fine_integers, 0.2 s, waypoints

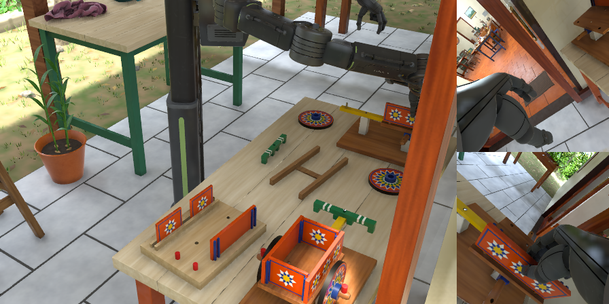R 607 -348 158, 2 3 -100, 47 88 4, 5, tips 13 30 105, 20 48 105, 6 48 105, -8 34 52, -18 33 47. L 543 100 251, 0 0 -100, -90 43 0, 58, tips 12 -4 105, 20 -74 106, 5 -74 105, -8 -34 55, -17 -33 50. Base. Camera 148 -1705 872, -5 84 -54, 100 6 0
60744,-34801,15823,7536,30418,562,508,1287,3050,10477,1997,4834,10548,571,4801,10535,-792,3422,5175,-1800,3348,4689,54253,9971,25138,16774,-26518,6,5760,1233,-409,10469,1984,-7443,10570,537,-7414,10496,-796,-3426,5498,-1749,-3299,4974,0,0,0

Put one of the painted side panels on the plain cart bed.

60758,-34845,15348,7546,30411,558,0,1329,3537,10337,1903,4547,10512,550,4557,10430,-795,3423,5180,-1779,3348,4697,54266,9971,25133,16775,-26517,8,5760,1244,-374,10433,1958,-7499,10529,533,-7374,10498,-798,-3430,5447,-1729,-3301,4988,-4,-1,0
